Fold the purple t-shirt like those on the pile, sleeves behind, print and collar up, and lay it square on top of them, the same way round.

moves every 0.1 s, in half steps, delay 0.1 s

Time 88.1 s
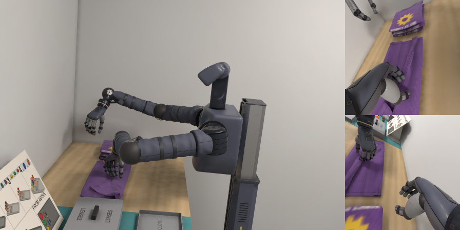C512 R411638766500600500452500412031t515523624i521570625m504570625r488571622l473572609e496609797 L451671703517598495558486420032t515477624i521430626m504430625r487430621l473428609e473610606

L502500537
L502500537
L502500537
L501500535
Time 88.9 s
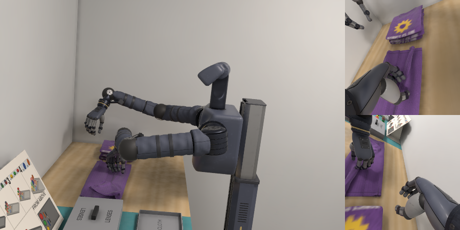C512 R411638766500600500452500412031t515523624i521570625m504570625r488571622l473572609e496609797 L452671718517598495558486420032t515476624i521430626m504430625r487430621l473428609e471612621

L500498506
hold
L500500500
hold
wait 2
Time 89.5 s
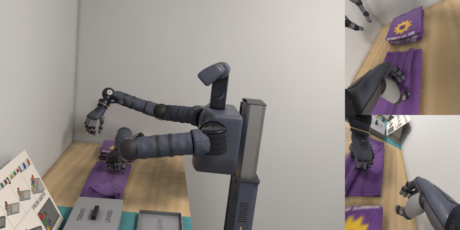C512 R411638766500600500452500412031t515523624i521570625m504570625r488571622l473572609e496609797 L452671719517598495558486420032t515476624i521430626m504430625r487430621l473428609e471612622

L501498501
L504494504500498500500
L508488509500496500500
L510484513500496500500
L511482517500494500500e497482514
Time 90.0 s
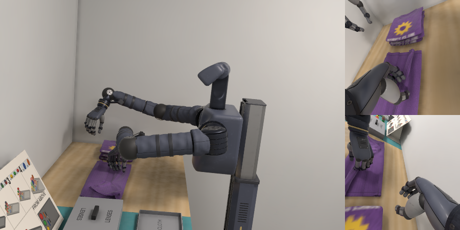C512 R411638766500600500452500412031t515523624i521570625m504570625r488571622l473572609e496609797 L453669720517598495560486421032t515476624i521430626m504430625r487430621l473428609e471611623

L514482520500490500500
L516484523500488500500
L518488524500488500500
L518492527500486500500
